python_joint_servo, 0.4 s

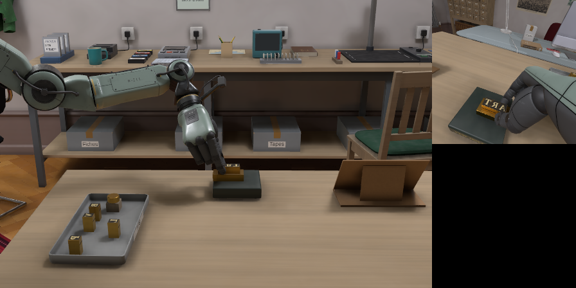R joints -21 44 53 -43 -90 117, 799 102 66, 41 -1 -91, -1 -100 1, 8, tips 19 38 148, 21 76 150, 8 54 76, -13 51 68. Torso joints 613. Base. Camera 825 -1101 550, -3 94 -33, 100 3 -1
arm.servo_j([-0.358, 0.759, 0.927, -0.755, -1.571, 2.037])
arm.gripper.move(0.008)
arm.move_thumb(0.019, 0.038, 0.148)
arm.move_index(0.021, 0.076, 0.150)
arm.move_middle(0.008, 0.054, 0.076)
arm.move_ring(-0.013, 0.051, 0.068)
torso.move(0.613)
base.move(0.000, 0.000, 0.000)

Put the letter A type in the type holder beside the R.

arm.servo_j([-0.357, 0.759, 0.926, -0.753, -1.570, 2.037])
arm.gripper.move(0.015)
arm.move_thumb(0.019, 0.032, 0.148)
arm.move_index(0.020, 0.081, 0.150)
